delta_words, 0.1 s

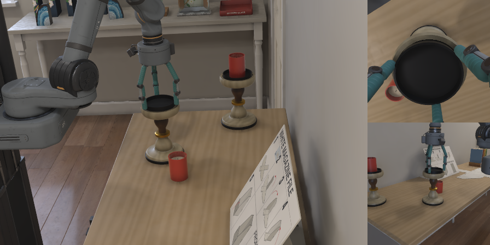R -133 730 1713, 1 100 0, -18 0 98, 102. Base. Camera 931, -3 43 90, 100 7 0

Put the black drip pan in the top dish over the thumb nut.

R down 5 tipaway 0 close 9 B500500500
